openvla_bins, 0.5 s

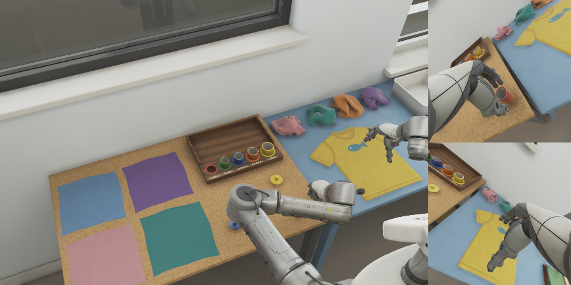R 628 26 1513, 2 69 73, -38 -67 64, 104, tips 9 -10 133, 25 112 135, 7 113 135, -11 113 131. L 410 230 1536, 2 68 73, 38 67 -64, 52, tips 13 -18 134, 26 -86 136, 6 -86 135, -11 -44 72. Base. Camera 1338, -2 -68 -73

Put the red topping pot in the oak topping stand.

128 128 128 128 128 128 255 128 128 128 128 128 128 128 128 128 128 128 128 129 134 134 128 128 128 127 128 129 128 128 128 128 128 128 128 128 128 128 128 128 128
